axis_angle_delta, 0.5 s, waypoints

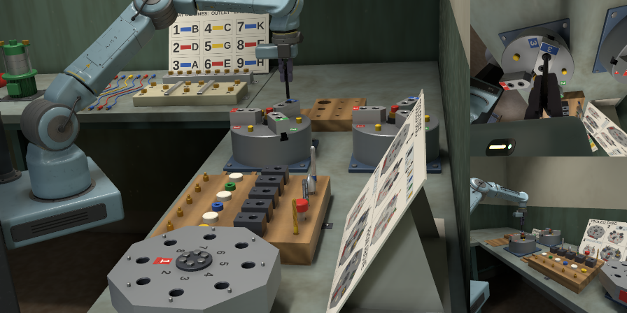R 661 -128 197, 0 0 -100, 80 -60 0, 7. Base. Camera -163 -1643 622, 37 86 -35, 90 -42 -9

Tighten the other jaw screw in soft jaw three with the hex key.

position: 0.4 0.4 0.1; rotation: -0.01 0.00 1.00 63.7; gripper: 0.0
base: 0.0 0.0 0.0
